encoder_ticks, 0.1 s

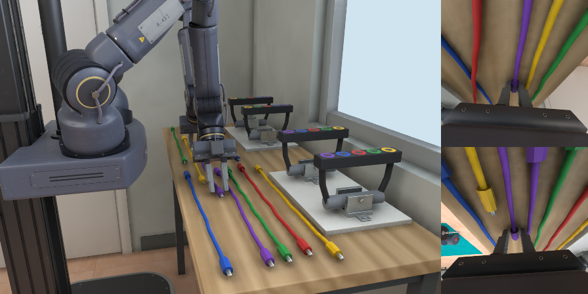R joints -23 56 -8 121 -67 45 -8, 351 -195 17, 1 -50 -87, 100 2 0, 25. L joints -8 54 3 122 -79 53 -4, 351 223 16, 1 50 -87, -100 1 0, 15. Torso joints 507. Base. Camera 185 -989 376, 20 93 -30, 98 -22 -1
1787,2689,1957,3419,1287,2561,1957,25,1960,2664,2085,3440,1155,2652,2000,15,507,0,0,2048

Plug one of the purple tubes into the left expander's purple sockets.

1791,2687,1951,3424,1279,2555,1957,25,1960,2664,2085,3440,1155,2652,2001,0,507,0,0,2048
